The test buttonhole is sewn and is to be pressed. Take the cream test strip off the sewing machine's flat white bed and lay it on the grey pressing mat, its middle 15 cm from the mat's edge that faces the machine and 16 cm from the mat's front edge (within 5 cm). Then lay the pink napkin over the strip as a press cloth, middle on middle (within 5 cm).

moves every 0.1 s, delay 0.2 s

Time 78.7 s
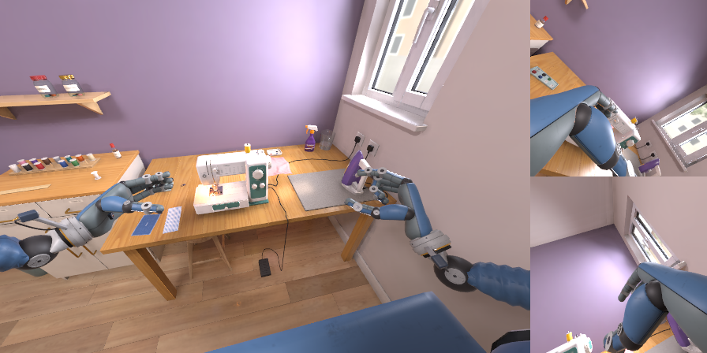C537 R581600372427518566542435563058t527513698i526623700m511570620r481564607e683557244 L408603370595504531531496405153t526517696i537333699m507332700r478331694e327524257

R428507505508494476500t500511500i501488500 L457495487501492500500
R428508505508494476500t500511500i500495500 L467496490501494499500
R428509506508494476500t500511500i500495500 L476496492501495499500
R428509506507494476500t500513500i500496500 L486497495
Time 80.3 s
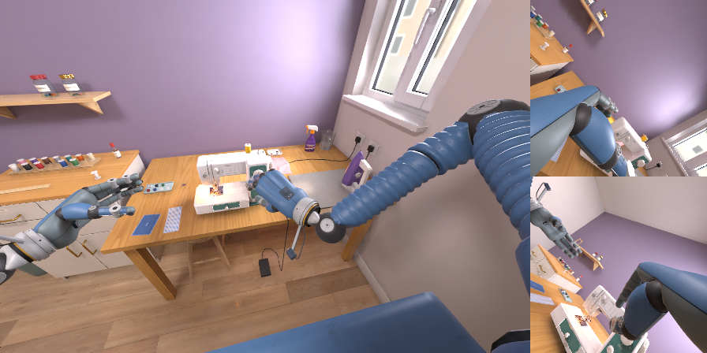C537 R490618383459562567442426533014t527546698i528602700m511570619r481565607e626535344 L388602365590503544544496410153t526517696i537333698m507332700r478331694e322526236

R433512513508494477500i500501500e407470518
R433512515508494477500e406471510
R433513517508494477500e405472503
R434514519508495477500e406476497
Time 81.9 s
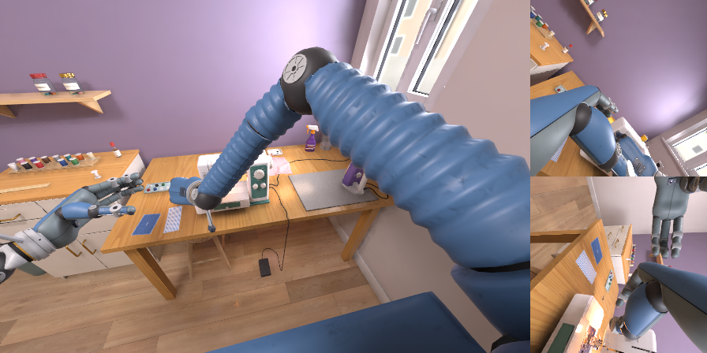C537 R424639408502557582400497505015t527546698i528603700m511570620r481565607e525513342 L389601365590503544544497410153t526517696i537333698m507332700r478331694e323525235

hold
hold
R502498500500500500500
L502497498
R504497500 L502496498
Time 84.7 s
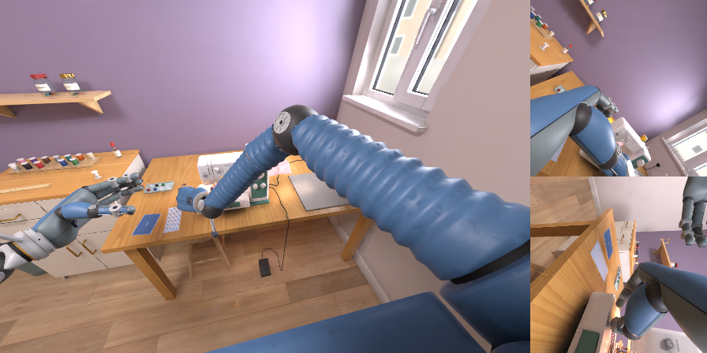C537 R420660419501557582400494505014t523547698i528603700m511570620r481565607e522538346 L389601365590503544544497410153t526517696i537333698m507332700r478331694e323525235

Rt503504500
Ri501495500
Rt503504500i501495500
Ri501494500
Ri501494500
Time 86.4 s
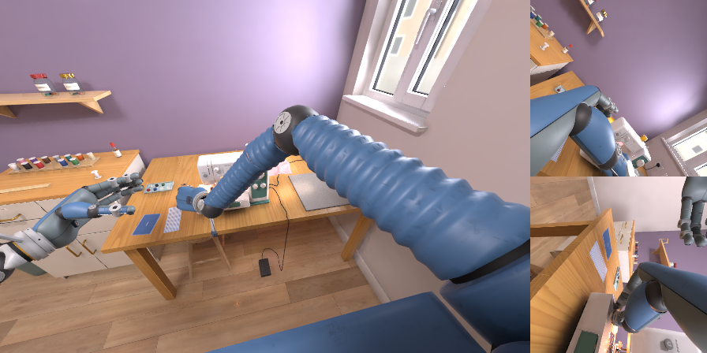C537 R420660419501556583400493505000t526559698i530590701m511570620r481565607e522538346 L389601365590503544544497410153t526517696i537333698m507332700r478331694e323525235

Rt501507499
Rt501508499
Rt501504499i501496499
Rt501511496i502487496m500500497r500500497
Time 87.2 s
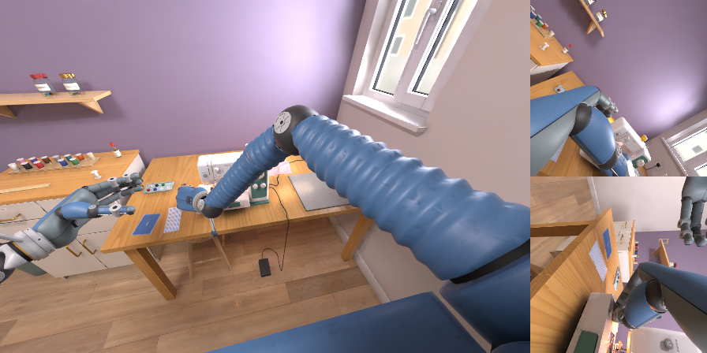C537 R420660420501556583400494505000t526565698i530590701m511570617r481565604e522538346 L389601365590503544544497410153t526517696i537333698m507332700r478331694e323525235

R503503498m500500495r500501495
R503498498m500500495r500501496
R503493498m500500495r500501496
R503486497m500500495r500501496
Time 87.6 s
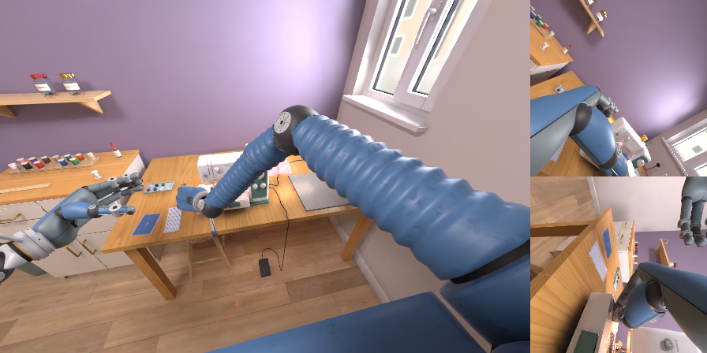C537 R420660420501557582400494505000t526565698i530589701m511569610r481565597e522538346 L389601365590503544544497410153t526517696i537333698m507332700r478331694e323525235

R503480495m500500495r500501496e501488499
R502474492m500501496r500502497e499484498
R502473488m500502497r500502498
R502472486r500502499
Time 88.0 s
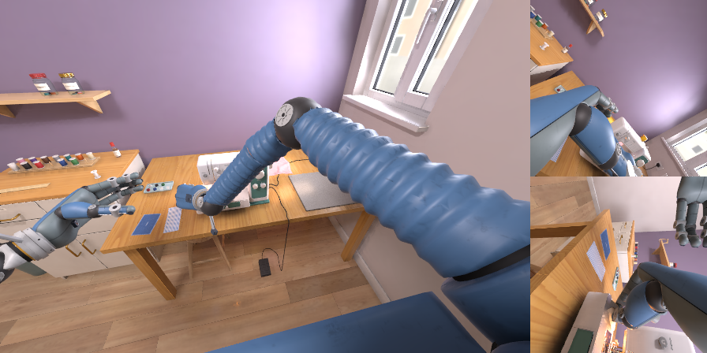C537 R420656418501557582400494505000t527565698i530589701m511570603r481567591e523534345 L389601365590503544544497410153t526517696i537333698m507332700r478331694e323525235

R502474485 L501498499
R502479487
R502485491
hold
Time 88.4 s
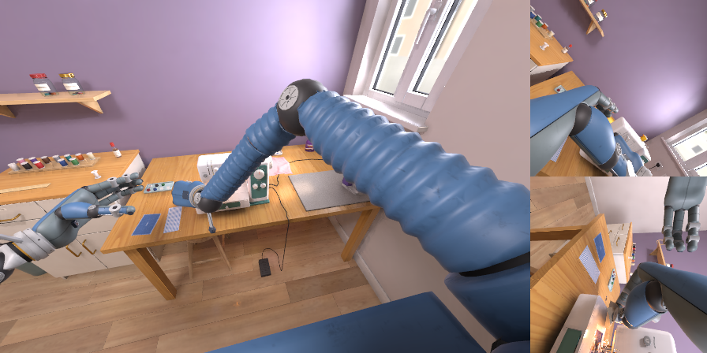C537 R421647414501557582400494505000t527565698i530589701m511572601r481569590e524526345 L389601365590503544544497410153t526517696i537333698m507332700r478331694e323525235

hold
hold
hold
hold
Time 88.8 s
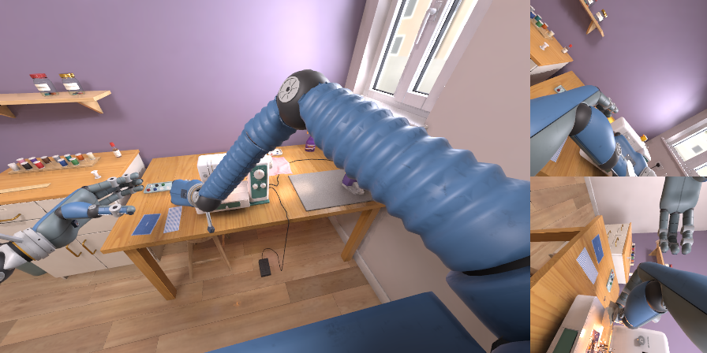C537 R421645413501557582400495505000t527565698i530589701m511572601r481569590e524522344 L389601365590503544544497410153t526517696i537333698m507332700r478331694e323525235

hold
hold
R501498498
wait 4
R503496495
R506492489
R511487480e504490499
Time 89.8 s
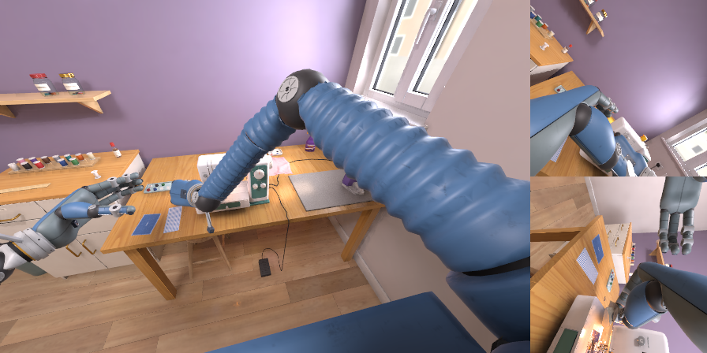C537 R421645412501557582400495505000t527565698i530589701m511572601r481569590e523521343 L389601365590503544544497410153t526517696i537333698m507332700r478331694e323525235

R516482472e507484499
R526477466
R536474464
R549474470
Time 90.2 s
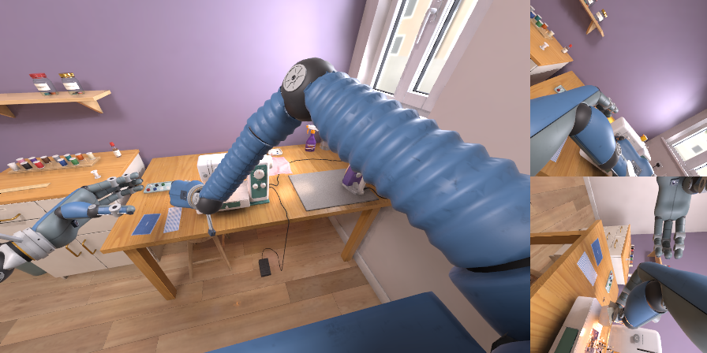C537 R424641406500557582400494505000t527565698i530589701m511572601r481569590e526517343 L389601365590503544544497410153t526517696i537333698m507332700r478331694e323525235

R559477479e534470503
R566482492e543476507
R570487502e549482509
R571490510e551486508
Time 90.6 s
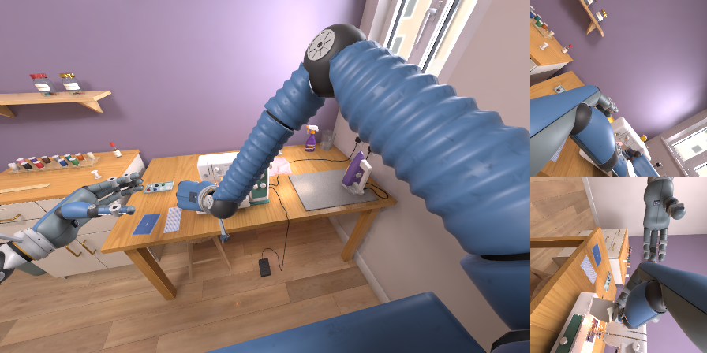C537 R439633396500557582400493504000t527565698i530589701m511572601r481569590e535506344 L389601365590503544544497410153t526517696i537333698m507332700r478331694e323525235

R571492513e553488507
R570491514e554489505
R571492514e556490503
R571492514e557491501
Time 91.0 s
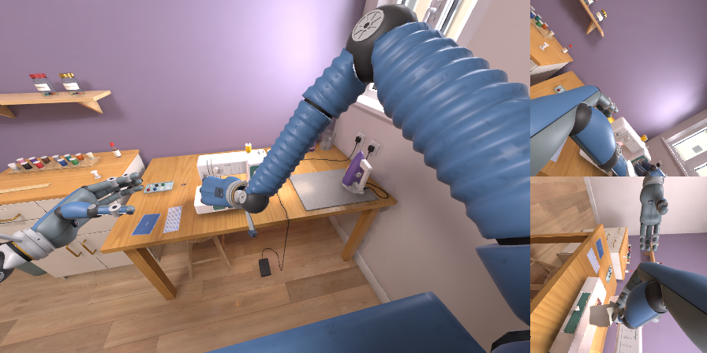C537 R458630398499557582400493504000t527565698i530589701m511572601r481569590e553500347 L389601365590503544544497410153t526517696i537333698m507332700r478331694e323525235

R572492514e559492498
R572492515e561494495
R572492516e562495492
R571493518e562496489
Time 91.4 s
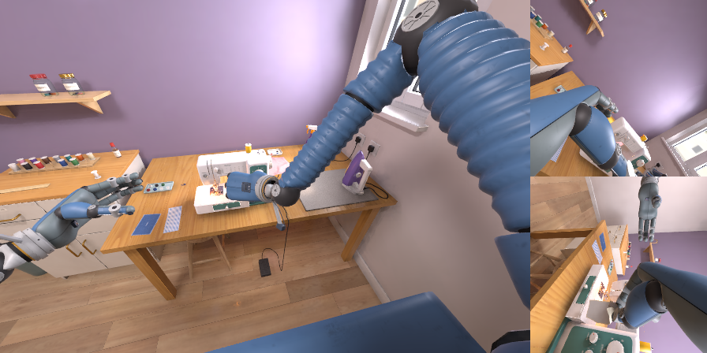C537 R481628402500557582400494504000t527565698i530589701m511572601r481569590e574497347 L389601365590503544544497410153t526517696i537333698m507332700r478331694e323525235

R570492520e562497486
R568491523e561499484
R567491526e560502482
R566491530e558504480
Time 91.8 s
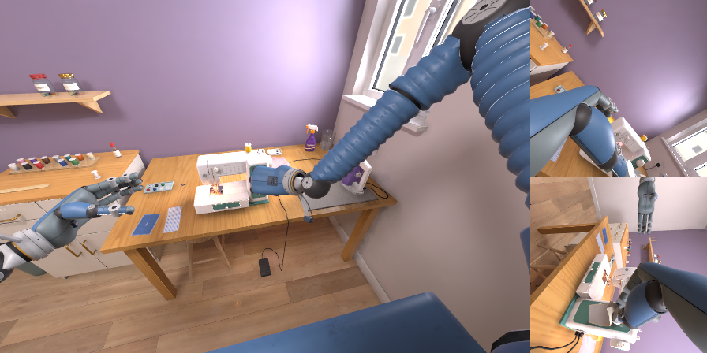C537 R506625409500557582400494504000t527565698i530589701m511572601r481569590e597495343 L388600365590503544544497410153t526517696i537333698m507332700r478331694e322525235

R565491533e555508479
R563491536499502499500e553512479
R560490539e549516480
R558490542
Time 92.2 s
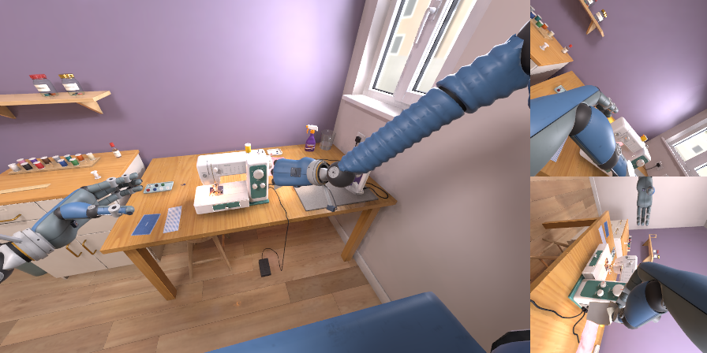C537 R527622418500557582400494504000t527565698i530589701m511572601r481569590e618496336 L388601365590503544544497410153t526517696i537333698m507332700r478331694e322525235

R555491544
R553490546
R551490548500502500500
R550491547
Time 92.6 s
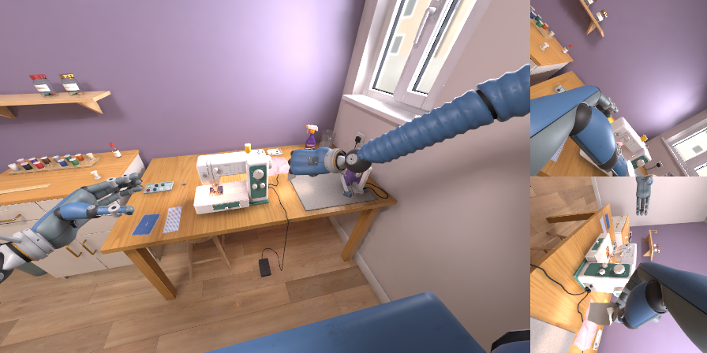C537 R545620432501558581400495505000t527565698i530589701m511572601r481569590e635502328 L388601365590503544544497410153t526517696i537333698m507332700r478331694e322525235

R547491545499501500500
R543492540
R541492536500502500500
R538492532e520560493
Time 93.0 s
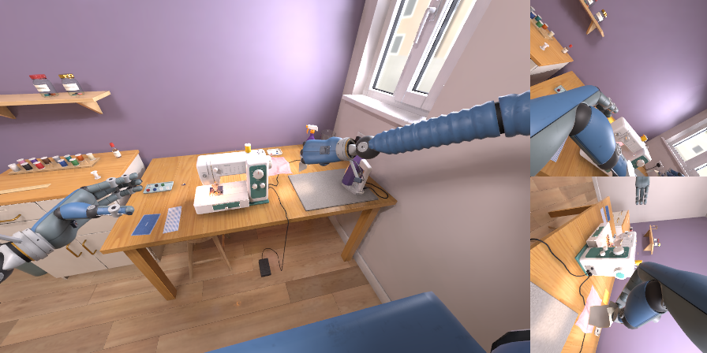C537 R560617448502560580400496505000t527565698i530589701m511572601r481569590e648515323 L388601365590503544544496410153t526517696i537333698m507332700r478331694e322525235

R537491533e511549497
R538491536e503544503 L500498498
R539491538e497539508
R535492535e493531510
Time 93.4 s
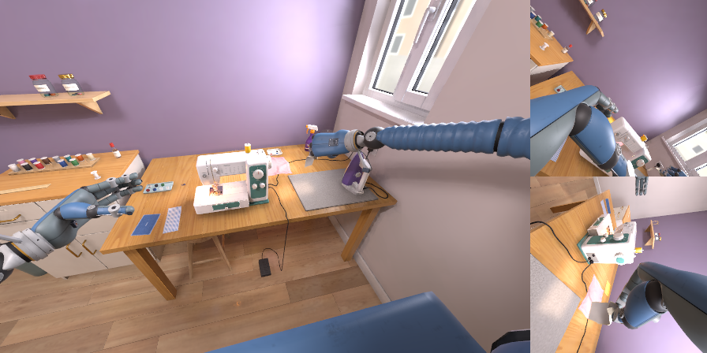C537 R573616460504561579400497507000t527565698i530589701m511572601r481569590e656533320 L388601365590503544544497410153t526517696i537333698m507332700r478331694e321525235

R529493528501501501500e491524512 L500498499
R520494520
R513495512
L500498498
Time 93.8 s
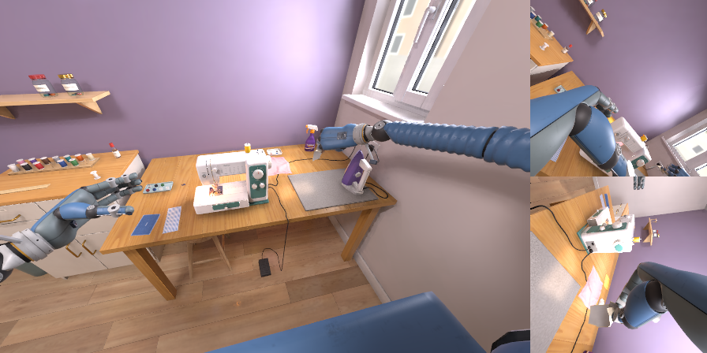C537 R584614471503561579400496507000t527565698i530589701m511572601r481569590e655543321 L388600365590503544544497410153t526517696i537333698m507332700r478331694e321525234

hold
hold
hold
hold
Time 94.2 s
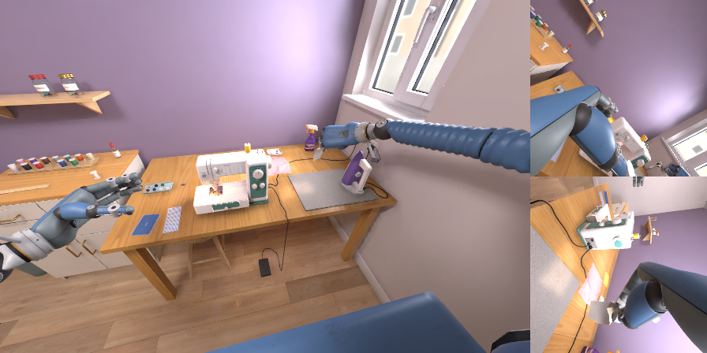C537 R587613473503561579400496507000t527565698i530589701m511572601r481569590e655545322 L388600365590503544544497410153t526517696i537333698m507332700r478331694e321525234

R500498499
hold
R499498499
hold
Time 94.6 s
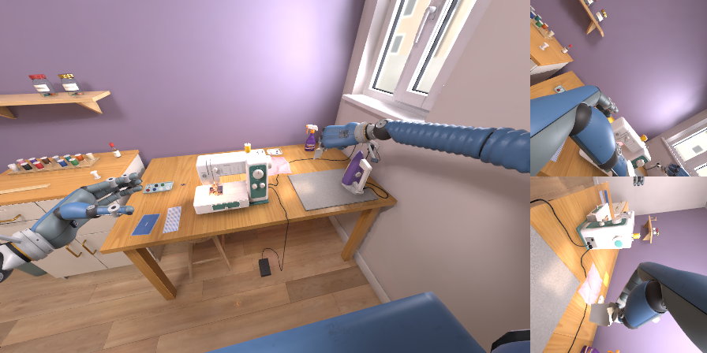C537 R587613473504560580400496508000t527565698i530589701m511572601r481569590e655545322 L388600365590503544544497410153t526517696i537333698m507332700r478331694e321525234

hold
R499497499
hold
hold
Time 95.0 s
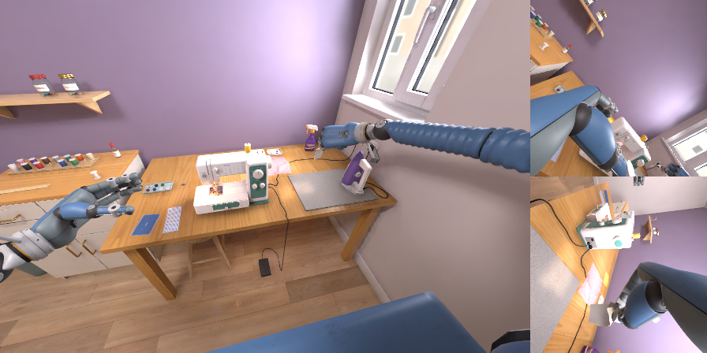C537 R586613473504560580400496508000t527565698i530589701m511572601r481569590e654545322 L388600365590503544544497410153t526517696i537333698m507332700r478331694e321525234

R500501499 L499501498
R500507499e495511506 L499507498e502505510
R500515499e495519506 L500515498e502513510
R500523499e495527505 L500524499e502522510
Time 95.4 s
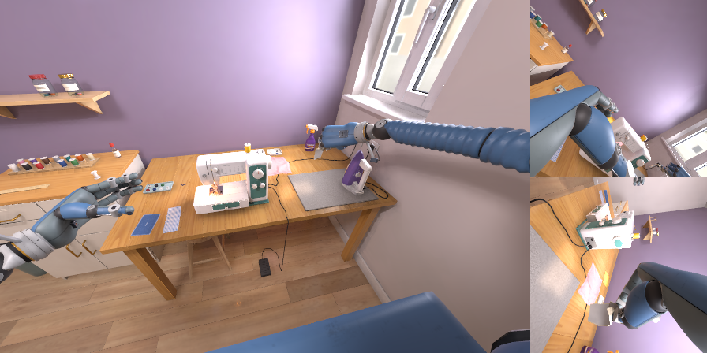C537 R586613474504560580400496508000t527565698i530589701m511572601r481569590e654545322 L388600365590503544544497410153t526517696i537333698m507332700r478331694e321525235

R500530499e495532505 L500530499e502529510
R500532498e495535505 L500532499500500500500e501531510
R500528498e495532505 L500529498e501528509
R500523498e496529505 L500524498e501525507
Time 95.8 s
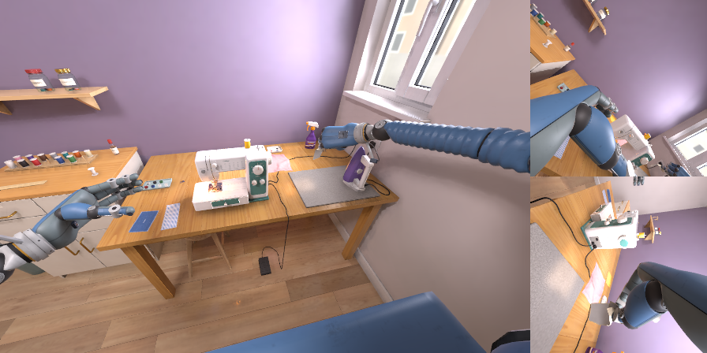C537 R586614474504560580400496508000t527565698i530589701m511572601r481569590e654544322 L388602365590503544544497410153t526517696i537333698m507332700r478331694e322524236

R500522498e495527505 L500523498e501524507
R500521498e495526505 L500521498e501522506
R500521499e495525506 L500520499e502522507
R500523499e495527505 L499522499e502524507
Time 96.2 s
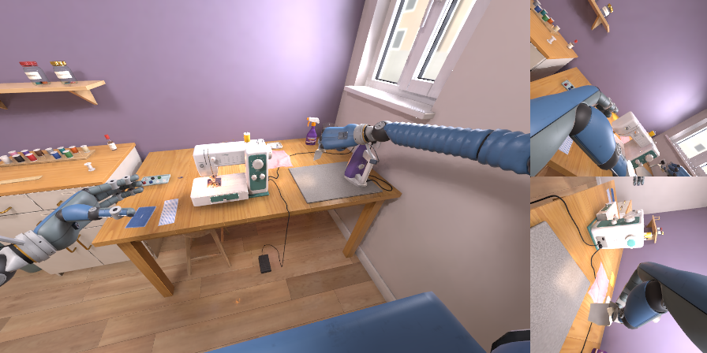C537 R586615474504560580400496508000t527565698i530589701m511572601r481569590e654546322 L388603364590503544544497410153t526517696i537333698m507332700r478331694e322526236

R500526499e495530505 L500526499e502526507
R500528498e495533505 L500528499e501529507
R500524499e495530505 L500525499e501527506
R500523499e495529505 L500524498e501526506
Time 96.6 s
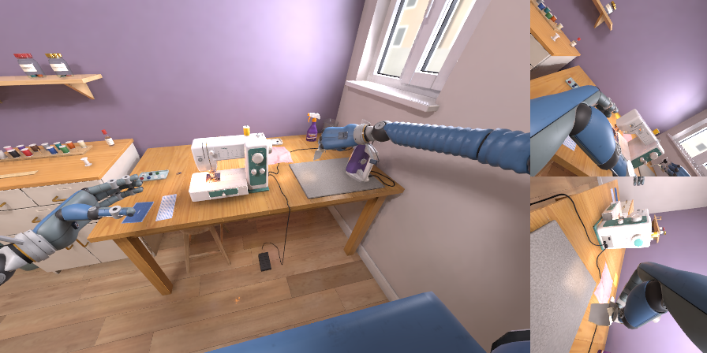C537 R586615474504560580400496508000t527565698i530589701m511572601r481569590e654544323 L388602365590503544544496410153t526517696i537333698m507332700r478331694e322524236

R500521499e496527505 L500522498e501524505
R500518498e496525504 L500518498e501522503
Re496518504 L500511499e501515503
hold
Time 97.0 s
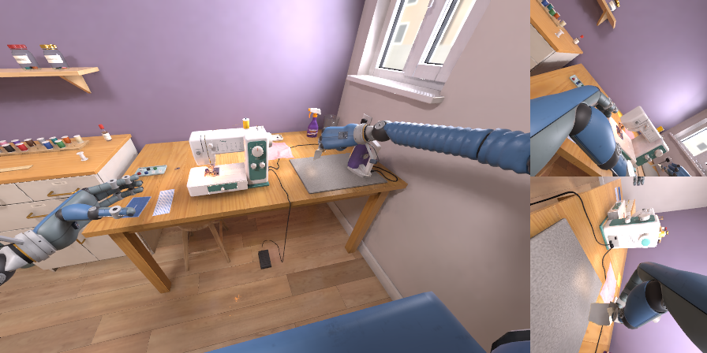C537 R586615474504560580400496508000t527565698i530589701m511572601r481569590e654545323 L388602365590503544544496410153t526517696i537333698m507332700r478331694e322525236

R500498499
hold
hold
hold
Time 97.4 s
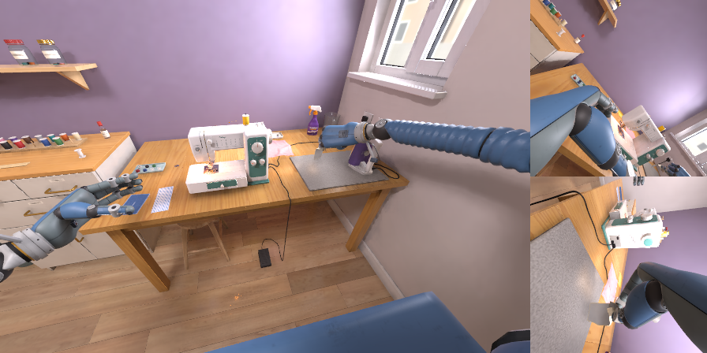C537 R586613474504560580400496508000t527565698i530589701m511572601r481569590e654545322 L388601365590503544544497410153t526517696i537333698m507332700r478331694e322525235

hold
hold
hold
hold
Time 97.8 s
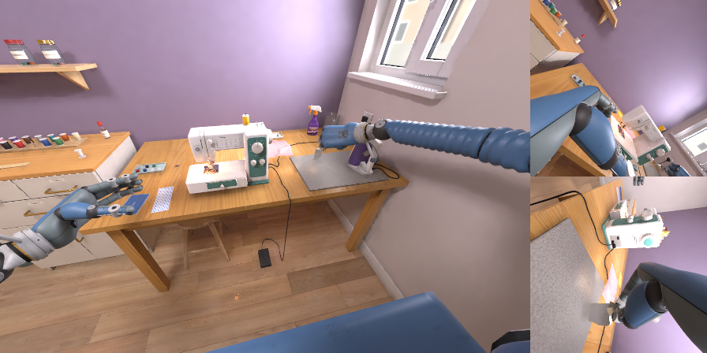C537 R586613474504560580400496508000t527565698i530589701m511572601r481569590e654545322 L388601365590503544544496410153t526517696i537333698m507332700r478331694e322525236

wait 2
R500499498
R500502495
R501507491
R502514485
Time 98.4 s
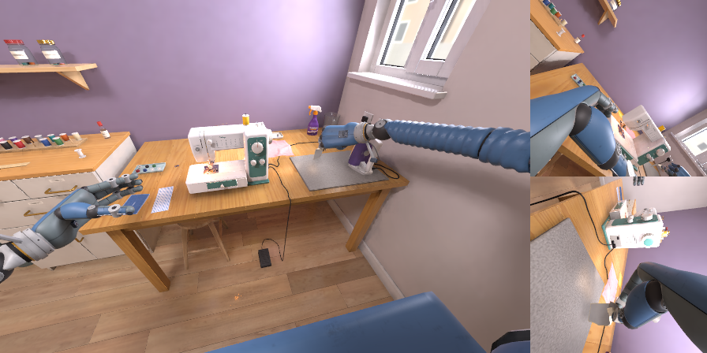C537 R586613474504560580400496508000t527565698i530589701m511572601r481569590e654545323 L388601365590503544544496410153t526517696i537333698m507332700r478331694e322525236

R503521480
R504527475
R505531472
R504533470 L500498499
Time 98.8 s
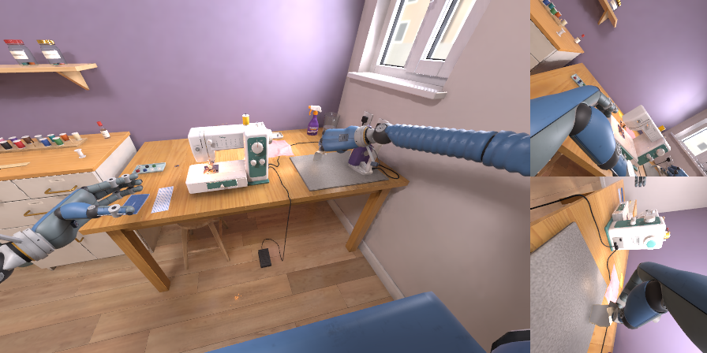C537 R587617470504560580400496508000t527565698i530589701m511572601r481569590e656546320 L388601365590503544544496410153t526517696i537333698m507332700r478331694e322525236

R504532470
R503527473
R503522476
R502518479
